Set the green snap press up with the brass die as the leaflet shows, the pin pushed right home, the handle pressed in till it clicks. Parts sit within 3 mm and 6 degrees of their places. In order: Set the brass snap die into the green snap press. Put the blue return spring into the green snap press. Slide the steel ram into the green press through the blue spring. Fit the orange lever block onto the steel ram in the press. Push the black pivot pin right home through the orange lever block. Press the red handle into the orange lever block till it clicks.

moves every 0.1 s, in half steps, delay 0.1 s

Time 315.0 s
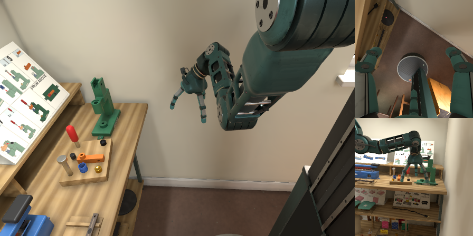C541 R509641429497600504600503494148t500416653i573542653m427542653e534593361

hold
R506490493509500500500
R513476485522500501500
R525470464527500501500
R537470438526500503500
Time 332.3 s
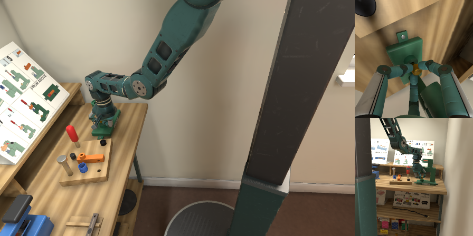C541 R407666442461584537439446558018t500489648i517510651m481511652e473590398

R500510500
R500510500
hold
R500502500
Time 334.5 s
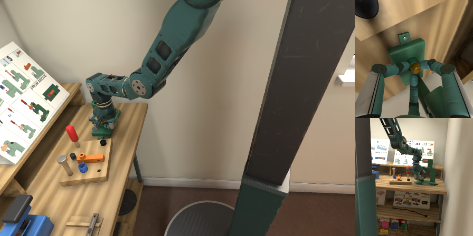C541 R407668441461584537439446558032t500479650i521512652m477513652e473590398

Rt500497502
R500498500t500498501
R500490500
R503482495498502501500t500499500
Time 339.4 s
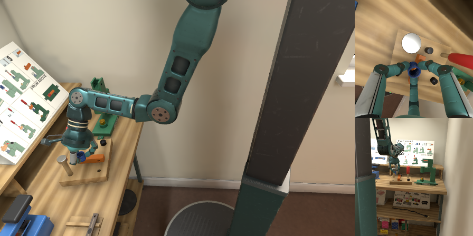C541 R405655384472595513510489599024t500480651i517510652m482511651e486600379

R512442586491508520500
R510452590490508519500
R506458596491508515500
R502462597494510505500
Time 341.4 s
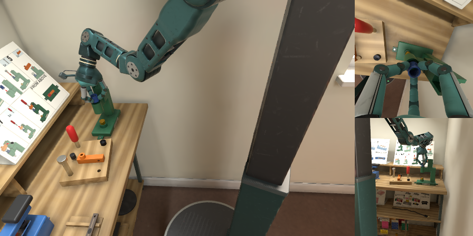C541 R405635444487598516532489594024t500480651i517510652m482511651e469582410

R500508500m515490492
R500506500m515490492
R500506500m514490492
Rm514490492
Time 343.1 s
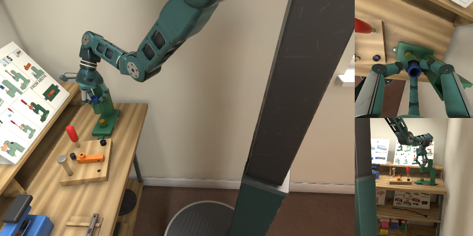C541 R405638444487598516532489594032t500476652i521512652m478513652e469582410

Ri502501500m499500501
Rt500498500
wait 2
R500476500t500498500i502501500m499501500
R502456496
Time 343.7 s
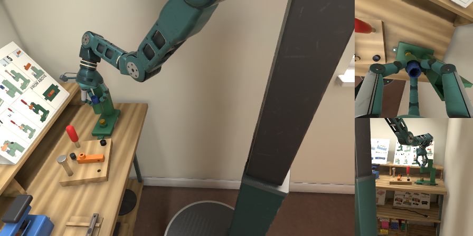C541 R405638444487598516532489594037t500473652i523513652m477514652e469582410

R501460476499496506500
R502478449499490511500
R502490421499486521500
R500496399501484530500
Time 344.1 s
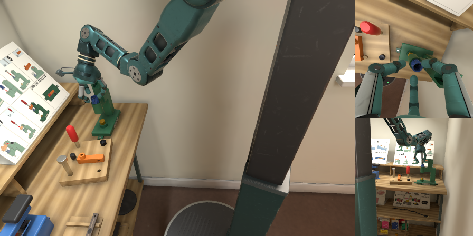C541 R405630438482597515529491595040t500471652i525514652m476514652e471585407

R495504390503484529500
R489510390501484523500
R483516392497484513500
R480520394494482499500
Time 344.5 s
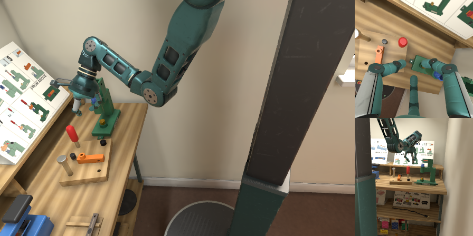C541 R403630415461591513519494598040t500471652i525514652m475514652e482596393

R476526398490482488500
R471530399486484480500
R468534399485486476500
R468536407487486477500
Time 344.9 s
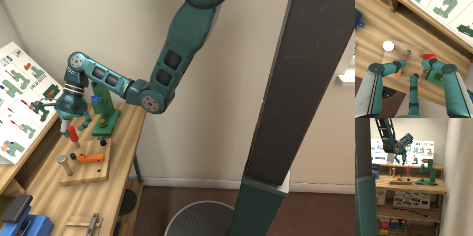C541 R398636392467594502506500600040t500471652i525514652m475514652e479596386

R474534428489488483500
R483526454491490489500
R491516476
R497506490497498500500
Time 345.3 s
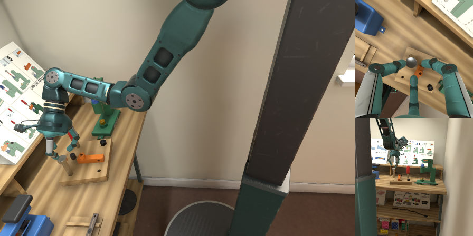C541 R393643377479598493499507600040t500471652i525514652m475514652e468590384

hold
R500500500
hold
hold
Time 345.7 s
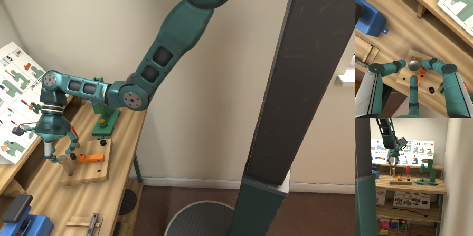C541 R392644374481598491497509600040t500471652i525514652m475514652e467590383

R500518503499500498500
R501534502
R501534502
R500526500
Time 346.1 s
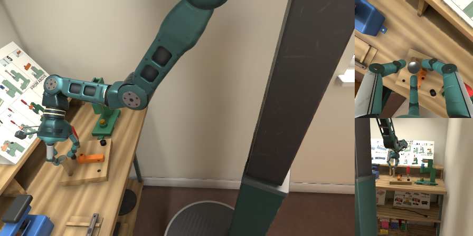C541 R392649375481598490497509600040t500471652i525514652m475514652e467590384

R500514500
hold
hold
R500500500t500502500i498499500m502499500
Rt500504500i496498500m504497500
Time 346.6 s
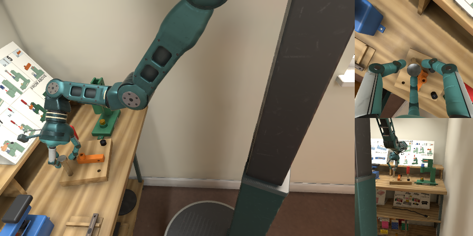C541 R392651375481598490497509600040t500471652i525514652m475514652e467589384

hold
Rt500504500i496498500m504497500
Rt500504500i496498500m504497500
R500500500t500504500i496498500m505497500
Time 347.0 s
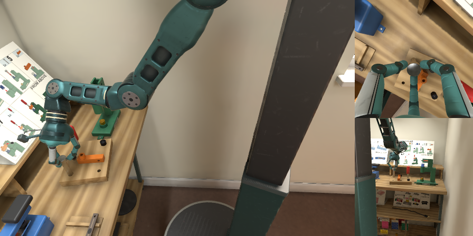C541 R392652375481598490497509600030t500476652i521512652m480512653e467589384

Rt500501500i497498499m504498499
Rt500507497i489494495m511494494
Rt500513494i482490490m518489489
Rt500516493i480488489m520488488
Rt500515493i481489489
hold
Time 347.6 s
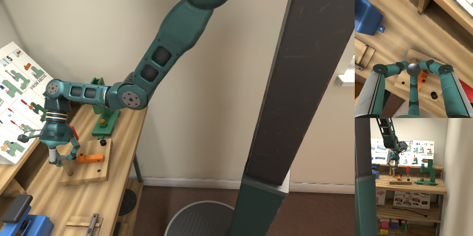C541 R392652375481598490497509600027t500478652i519511652m482511652e467589384

hold
R500474500
R500454500500498500500
R498458501503492503500
R498474504507482505500
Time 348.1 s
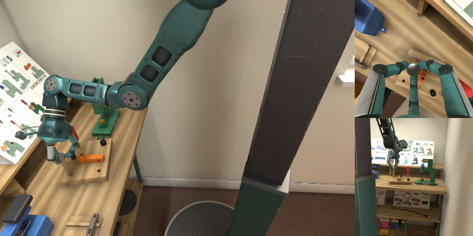C541 R392647375482598490496509600026t500478652i519511652m482511652e467590384

R497484515512468511500
R494488528517456520500
R495488535520452527500
R498486538523452531500
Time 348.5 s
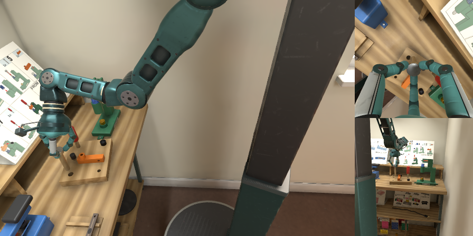C541 R391643378474596494474499596026t500478652i519511652m482511652e466589384

R499484540528454531500
R499482540530456533500
R501480538531458531500
R502480537535458530500
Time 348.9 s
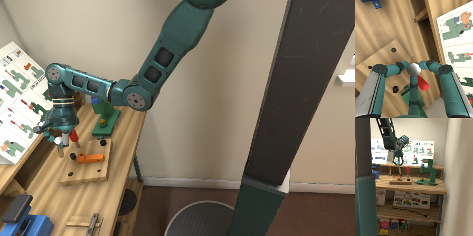C541 R390640387453588499446472579026t500478652i519511652m482511652e471592385

R502480537538460531500
R503478539540462529500
R503476539543462524500
R505474537545462520500
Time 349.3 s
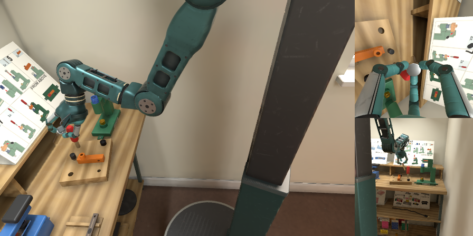C541 R390635395434575505436440548026t500478652i519511652m482511652e479596383

R503472539548464517500
R505472540549464512500
R506468539549464503500
R507466540551464496500
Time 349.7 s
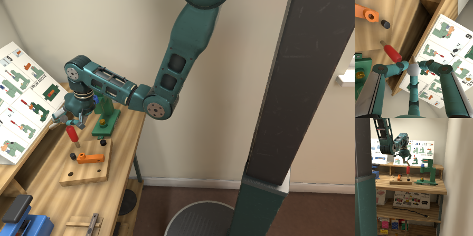C541 R391629404424564509436423505026t500478652i519511652m482511652e484598382

R507466540549464491500
R507464540547464482500
R507462540545464476500
R508464538541464471500
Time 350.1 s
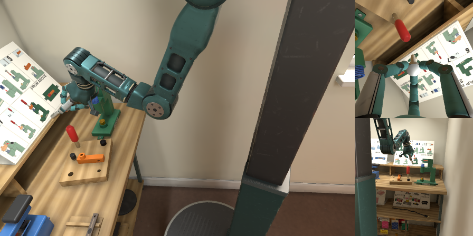C541 R392622414426566511436435460026t500478652i518511652m482510652e482598383

R509464536534464466500
R508464535532464463500i483489490m518488489
R509464536529462460500
R510464534525462458500
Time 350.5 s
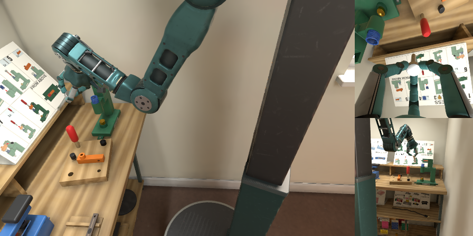C541 R395615422441580512439467428026t500478652i518511651m482510652e474593385

R509464536521460457500
R511464535517460458500
R512464537514460457500
R514466535511458457500
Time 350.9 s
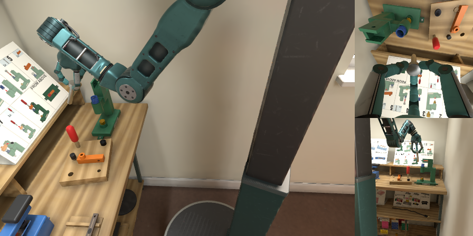C541 R397607430466593512459497409026t500478652i518511651m482510652e464586390

R515468537508454457500i483489491m518488489
R516470536505454459500i483489491m518488489
R516478536502454462500i483489491m518488489
R517490533502454465500i483489491m518488489
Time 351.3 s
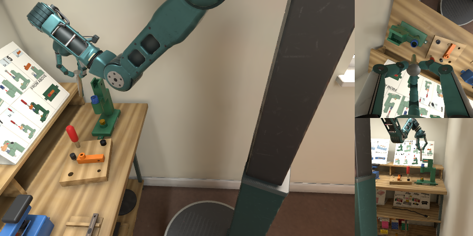C541 R401601438494599511492511401026t500478652i518511651m482510652e457579394

R515508524501458473500i483489491m518488489
R509522514499468483500i483489491m518488490
R504520505498480491500t500515493i483489491m518488490
R503508500499490496500i483489490m518488489
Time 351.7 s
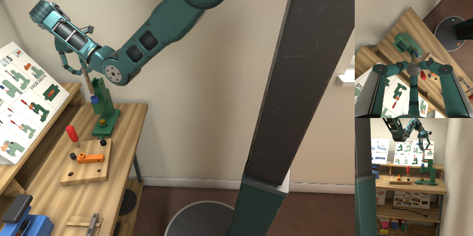C541 R404602444512599512524509403026t500478652i518511652m482510652e456577397

R502502499i483489490m518488489
Ri483489490m518488489
Ri483489491m518488490
Ri483489491m518488490
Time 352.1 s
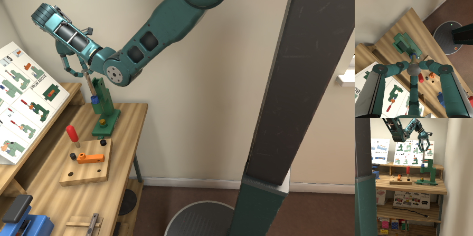C541 R405604444513598512529508405026t500478652i518511652m482510652e457578397

Ri483489491m518487490
R502500499498500504500i483489491m518487489
R503502497495500507500i483488491m518487489
R503506500i483488491m518487489
R503512500498498501500i483488491m518487489
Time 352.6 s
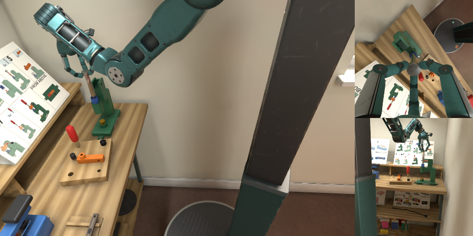C541 R405605443510599510529507404026t500478652i518511652m482510652e458579397

R502520499500492500500i483488490m518487489
R499526498500484500500i483488490m518487489
R499528498500480500500i483488490m518487489
R502528499500478500500i483488490m518487489
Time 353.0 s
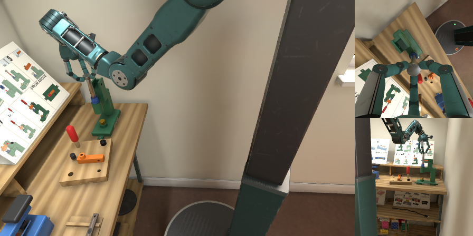C541 R405610443510599510536506407026t500478652i518511652m482510652e460581397

R503526500501478502500i483488490m518487489
R503530500501478502500i483488490m518487489
R502538499500476500500i483488490m518487489
R502548499500476500500i484488490m518487489
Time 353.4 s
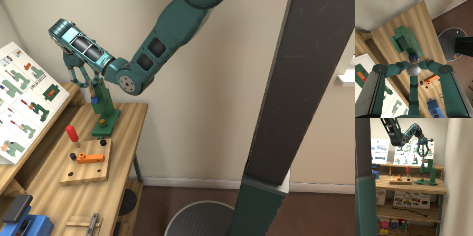C541 R405616444508599512550507413026t500478652i518511652m482510652e465585396

R502554499498484501500i484488490m518487489
R500552500i484488490m518487489
R500542500i484488491m518487490
R502528499i484488491m518487490
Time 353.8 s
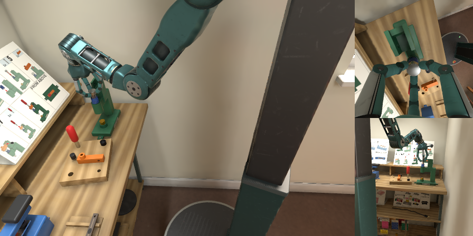C541 R405628443506599512560506420026t500478652i518511652m482510652e469589395

R502516499i484488491m518487490
R500508500i484488491m518487489
R500502500i484488491m518487489
Ri484488491m517487489
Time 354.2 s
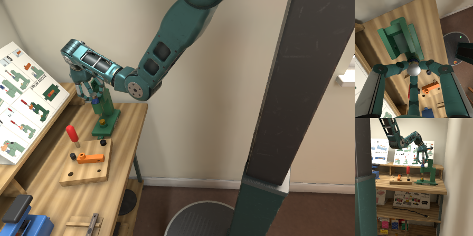C541 R405632444506599512560506420026t500478652i518511652m482510652e470589394

Ri484488491m517487489
Ri484488490m517487489
R502502499t500512495i488491494m513490493
Rt500504498i496497498m505496498
Rt500499500i501500500m499500500
R500502500t500499500
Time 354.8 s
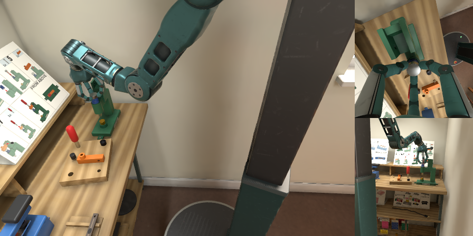C541 R405632443506599512559506420027t500477652i519511652m482511652e470589394

Rt500499500i501501500m499501500
Rt500498500i502501500m498501500
Rt500496500i503502500m497502500
hold
Rt500499500i503502500m497502500
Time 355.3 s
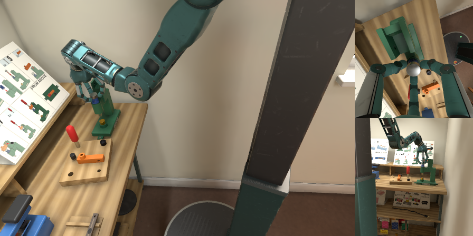C541 R405632443506599512559506420035t500473652i522513652m478512652e470589394

Rt500499500
Rm498501500
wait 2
R500474500t500502500i498499500m503499500
R500452497t500504500i497498500m504498500
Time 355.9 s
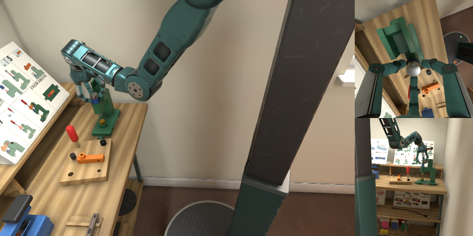C541 R405632443506599512559506420040t500471652i524514652m476514652e470589394

R498462481501504507500
R497486461500508513500t500501500i499499500m502499499
R495506437498512523500t500506498i492496497m508495496
R492518421497514531500t500501500i499499500m502499500
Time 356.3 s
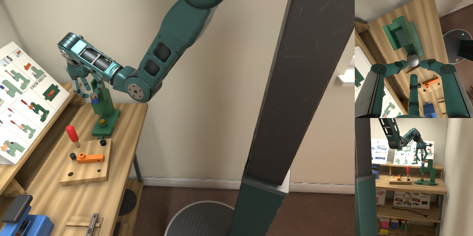C541 R405625441502599512558509419033t500475652i522513652m479512652e471590392

R494528417495516532500t500506498i492496497m508495497
R495532419495516532500t500499501i502501502m497502502
R492540415493518529500
R493548413491520523500
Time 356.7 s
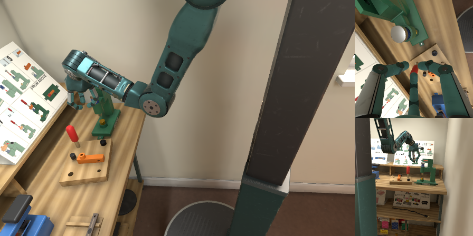C541 R402630422479597511543519412021t500479651i516509650m485509650e482598383

R493556413489524509500
R493560413486524493500
R493562420488524482500
R495562431490522475500
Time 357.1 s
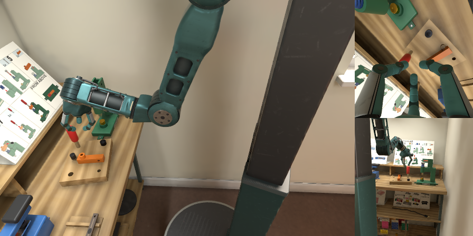C541 R401642403473596508526515405029t500477652i520511653m480511652e485599376

R499558449491520476500
R502552465492516484500
R505534481494510489500
R502516490
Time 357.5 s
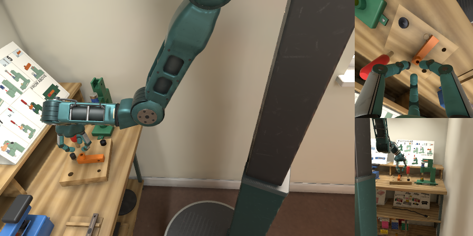C541 R401655391490599504513506401029t500477652i520511653m480511652e475595372

R500504497499502498500
hold
hold
hold
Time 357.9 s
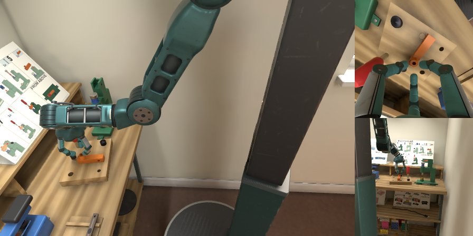C541 R401657389492600503511504401029t500477652i520511653m480511652e473594372

R501518502
R501532502
R500532500
R498524501
